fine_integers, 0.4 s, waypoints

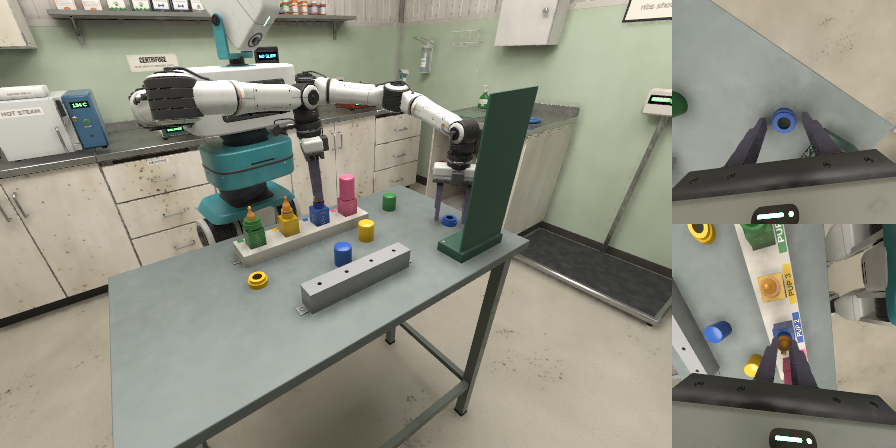R 344 50 127, 4 6 -100, -88 48 0, 20. L 581 371 21, 0 0 -100, 84 54 0, 66. Base. Camera 1004 -438 485, -67 56 -49, 65 76 -3
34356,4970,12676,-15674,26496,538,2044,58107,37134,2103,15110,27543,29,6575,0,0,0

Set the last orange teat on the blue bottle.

34310,4949,12250,-15667,26510,515,1554,58144,37104,1439,15115,27522,29,6575,-4,-2,-1
